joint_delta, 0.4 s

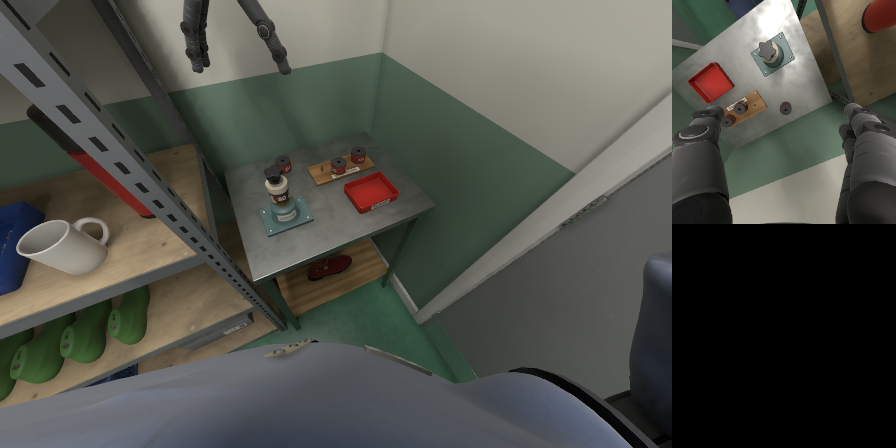R joints 138 -7 -108 85 -70 50 93, 637 275 1214, 0 0 -100, 0 100 0, 152, tips 0 -92 177, 15 90 178, -15 90 178. Torso joints 592. Base. Camera 127 8 1397, 57 8 -82, 13 -99 0

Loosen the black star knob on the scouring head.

R500500498499500500498500m500500500 B440591396
